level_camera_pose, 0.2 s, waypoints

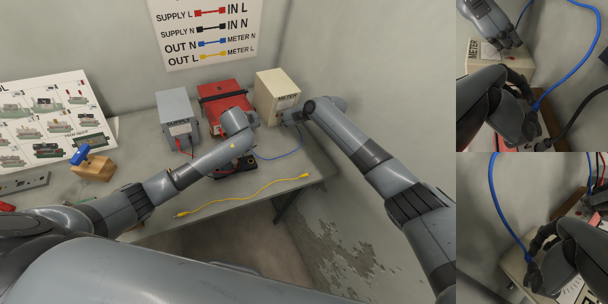R 263 569 593, 13 56 82, -89 42 -15, 0, tips 17 36 108, 25 57 109, 6 45 63, -14 43 56. L 61 569 528, -29 80 52, -90 -5 -43, 0, tips 18 -33 108, 25 -55 109, 6 -45 63, -14 -44 56. Base. Head 12 55. Camera 635, 0 82 58, 100 0 0
R566642398513556582411542485000t500500500i500500500m500500500r500500500 L515642382471580552410495457000t500500500i500500500m500500500r500500500 B500500500 E500500

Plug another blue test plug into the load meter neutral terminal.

R565642399512556582410541485000t505521486i499481488 L515642383471580552410496456000t504477486i498520484
